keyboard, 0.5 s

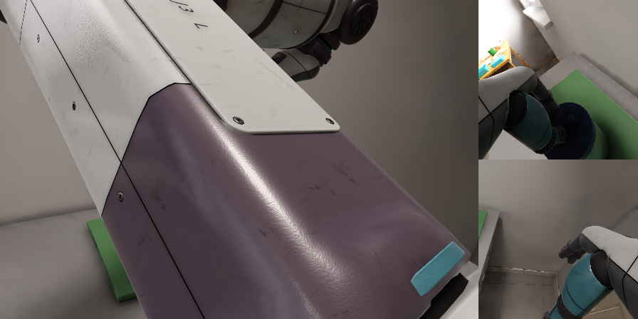R 586 93 576, 0 100 0, -2 0 100, 119, tips 21 -14 152, 30 130 154, 6 130 155. L 38 255 665, -1 100 2, 94 0 35, 6, tips 21 -44 152, 27 -70 154, 6 -71 153. Base. Camera 423, 2 39 92, 100 -5 0

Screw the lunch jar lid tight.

L> a1 f7 w1 e7 x6
